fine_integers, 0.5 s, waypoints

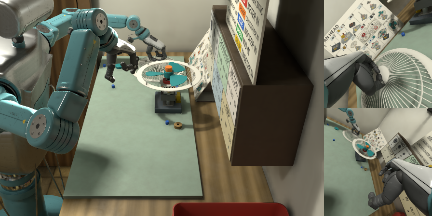R 468 -164 1145, 0 0 -100, 71 71 0, 40, tips 15 9 115, 15 84 117, 6 44 74. L 569 530 852, 8 -1 -100, -98 17 -8, 0, tips 18 -35 106, 19 -53 108, 6 -43 68. Base. Camera 573 -1144 1671, 1 84 -54, 100 -1 1
46769,-16429,114467,12045,28985,38,3983,1530,919,11523,1480,8446,11674,602,4358,7445,56878,53018,85172,-19889,23624,-908,0,1752,-3536,10554,1914,-5328,10793,633,-4347,6832,0,0,0

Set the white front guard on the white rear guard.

46819,-16384,114457,12047,28987,28,3926,1514,927,11525,1476,8442,11678,604,4357,7434,56784,53069,87159,-19898,23655,-854,0,2016,-5403,9474,2311,-3441,9401,636,-4351,6436,-1,-9,-2
